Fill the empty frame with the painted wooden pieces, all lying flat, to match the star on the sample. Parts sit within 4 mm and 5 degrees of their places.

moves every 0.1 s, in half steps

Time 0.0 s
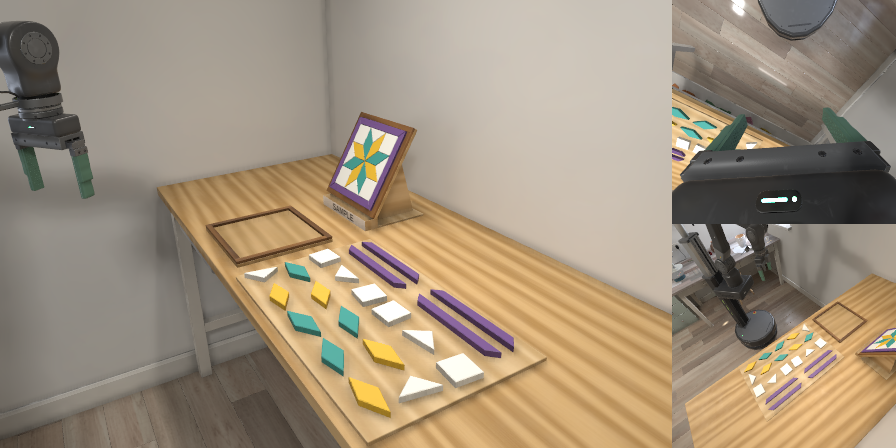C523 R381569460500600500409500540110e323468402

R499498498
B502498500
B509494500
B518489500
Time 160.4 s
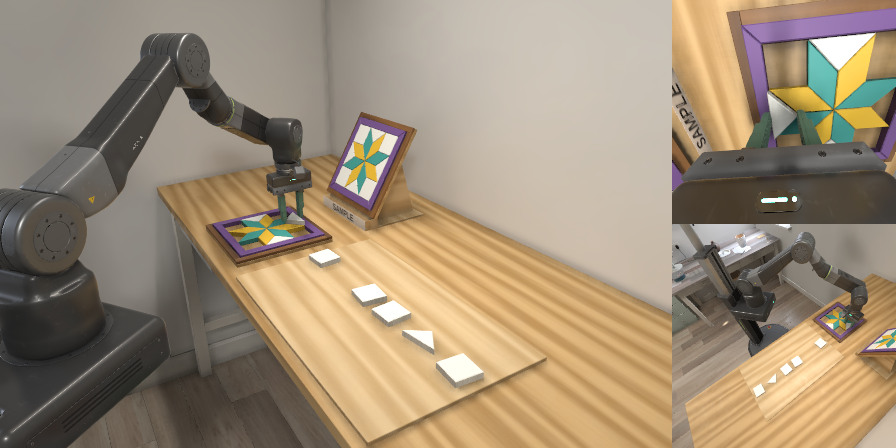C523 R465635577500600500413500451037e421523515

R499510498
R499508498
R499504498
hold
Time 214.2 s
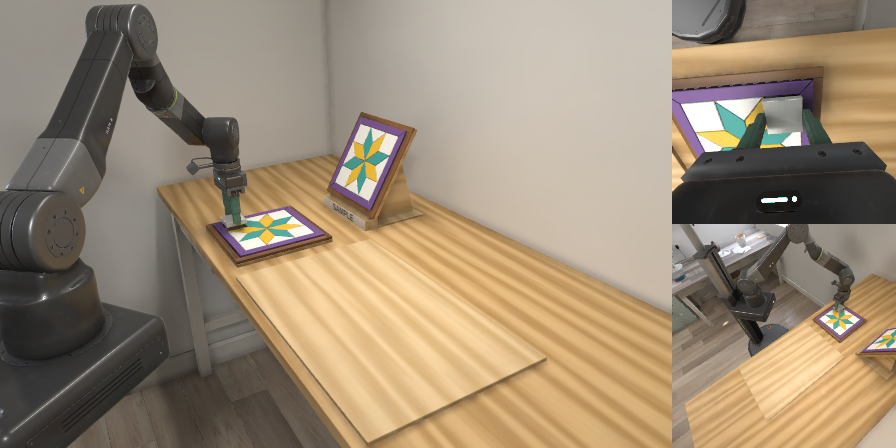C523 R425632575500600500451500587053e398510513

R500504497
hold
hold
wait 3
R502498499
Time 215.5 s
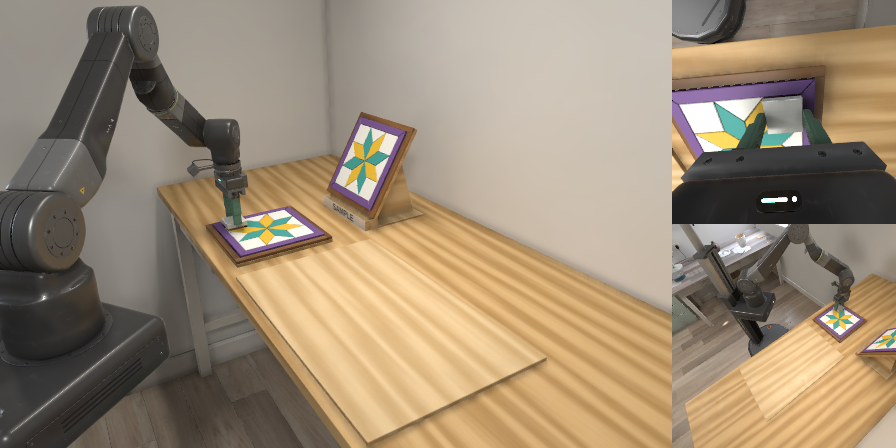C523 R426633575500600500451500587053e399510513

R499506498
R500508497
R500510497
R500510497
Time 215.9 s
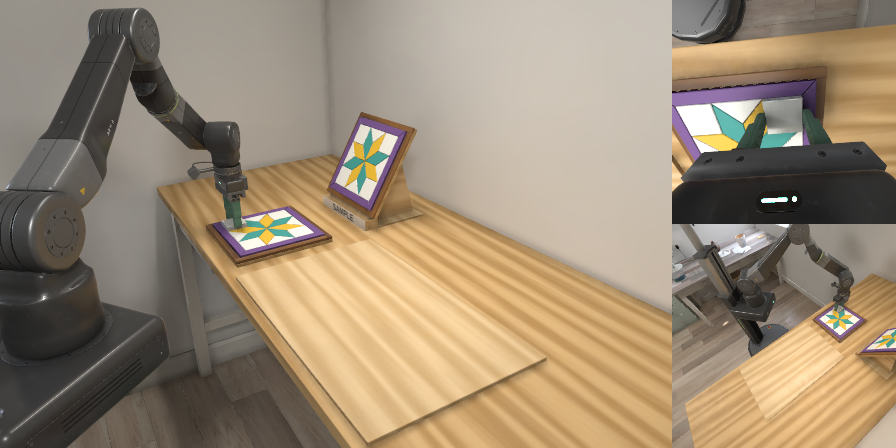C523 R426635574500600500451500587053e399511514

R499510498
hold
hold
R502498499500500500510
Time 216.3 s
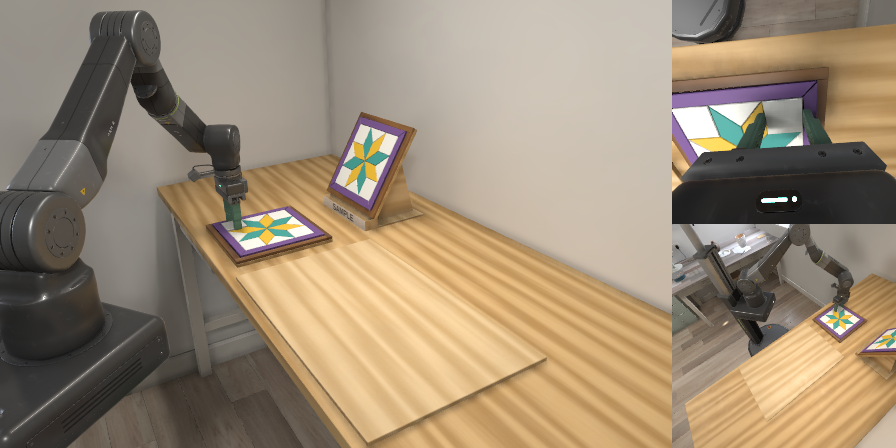C523 R425636574500600500451500587053e399512515

R502498499500500500509
hold
hold
hold
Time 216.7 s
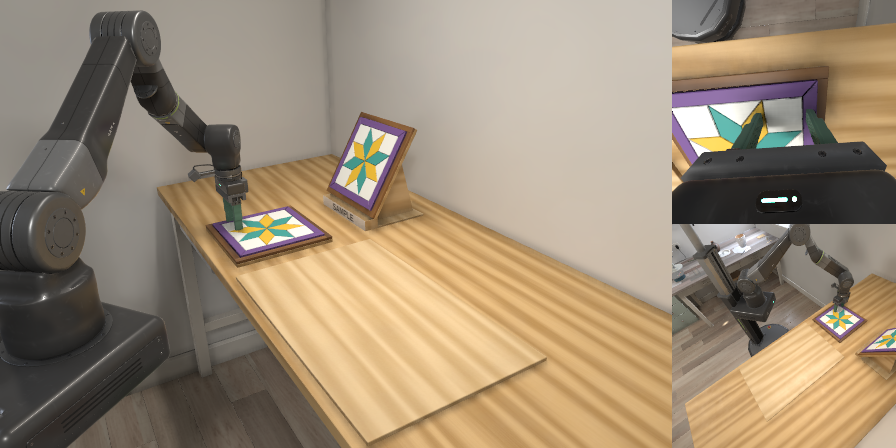C523 R426636575500600500451500587062e399512515

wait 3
R500482497
R502464496500500500518
R518440487
R537426476
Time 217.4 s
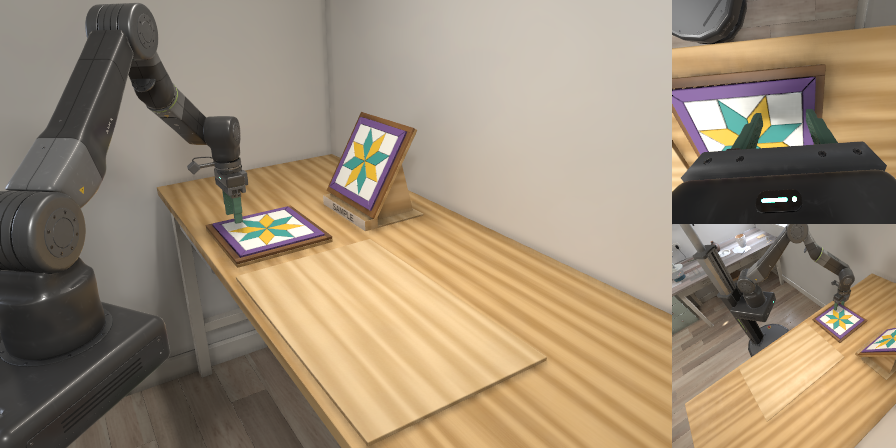C523 R427629574500600499451501587062e399508511

R565424463
R584434452
R596450442
R601464439500500500500
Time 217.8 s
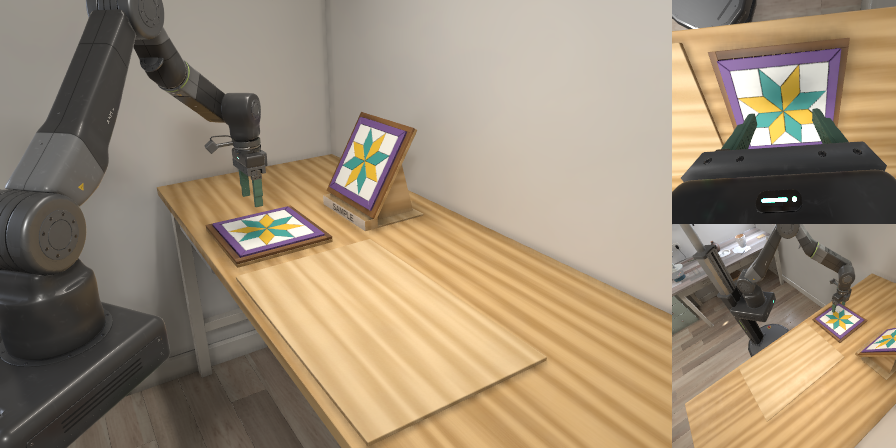C523 R441616566500600500451500587080e407498501

R606480438
R604494439
R592500446
R577500454
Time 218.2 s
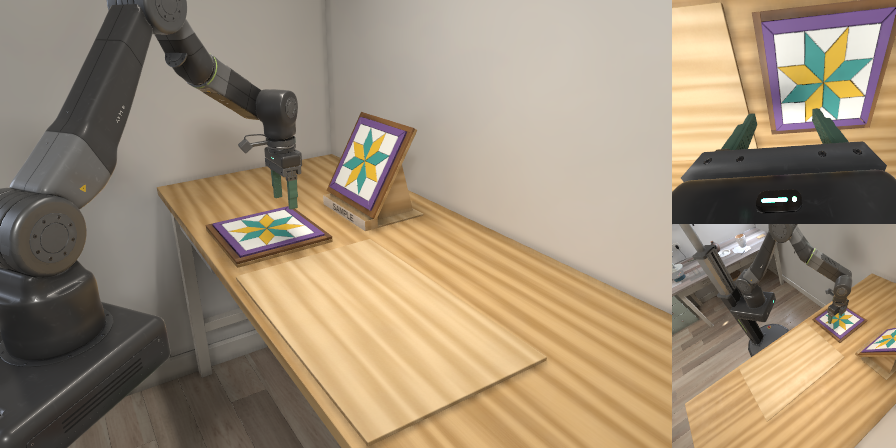C523 R466613551499600500451500587080e419497495

R555498467
R534498478
R515494489
R504492495
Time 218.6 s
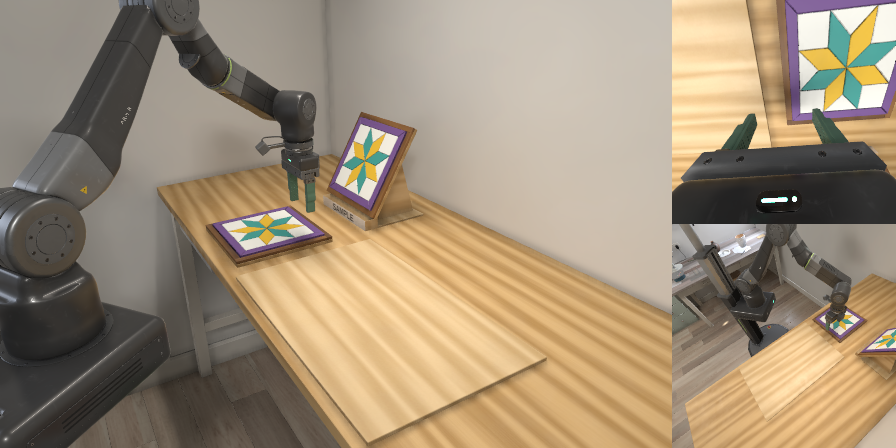C523 R475612546500600500451500587080e424497493

R499492498
R497496500
hold
hold
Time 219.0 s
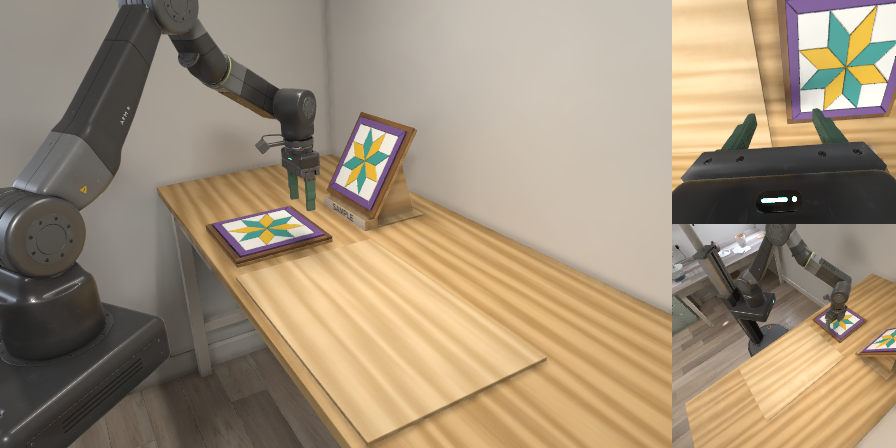C523 R475612546500600500451500587080e424497492

R499498498
hold
hold
hold
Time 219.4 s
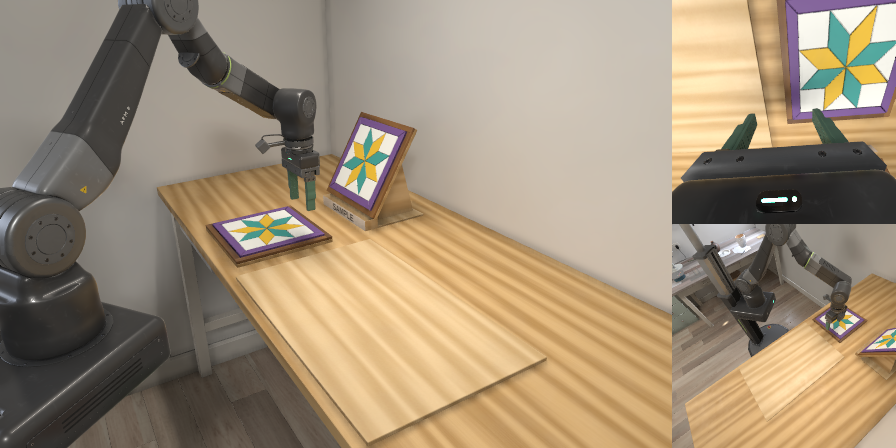C523 R475612546500600500451500587080e424497492

hold
hold
hold
hold
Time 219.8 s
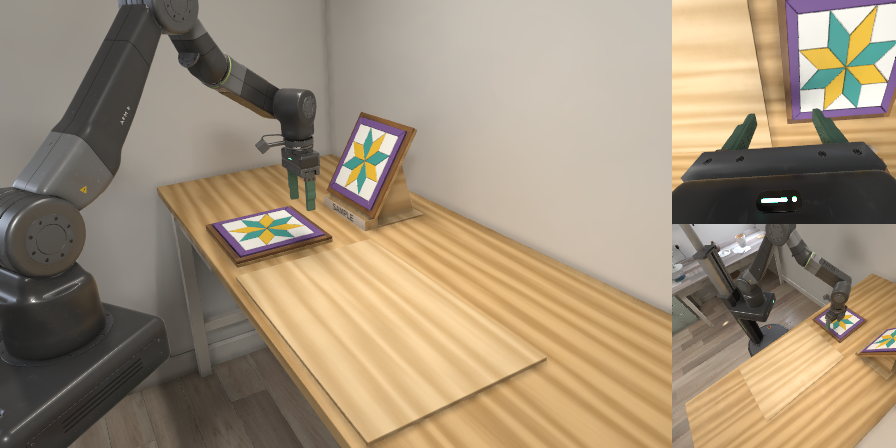C523 R475612546500600500451500587080e424497492

done
